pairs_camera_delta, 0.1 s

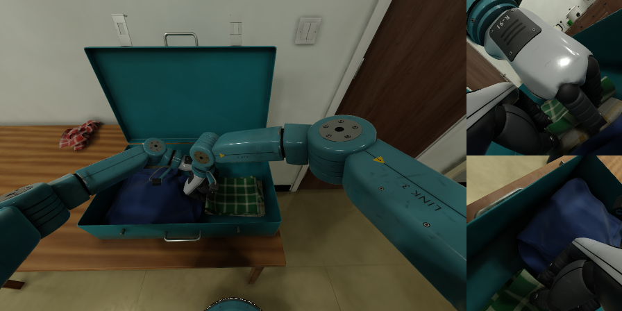R -89 148 565, 38 64 67, -93 27 26, 1, tips 14 34 125, 21 49 125, 4 52 125. L -82 96 615, 37 64 67, -93 27 26, 1, tips 15 -36 125, 21 -52 126, 4 -52 125. Base. Head 0 46. Camera 560, 0 -70 -72

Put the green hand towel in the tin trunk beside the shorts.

R: grip=+16 thumb thumb_x=+1 thumb_y=-5 thumb_z=+0 index index_x=+0 index_y=+15 index_z=+1 middle middle_x=+0 middle_y=+12 middle_z=+0 | L: grip=+19 thumb thumb_x=+0 thumb_y=+7 thumb_z=-1 index index_x=+0 index_y=-15 index_z=+0 middle middle_x=+0 middle_y=-13 middle_z=+0 | head pan=+0.0 tilt=-0.1
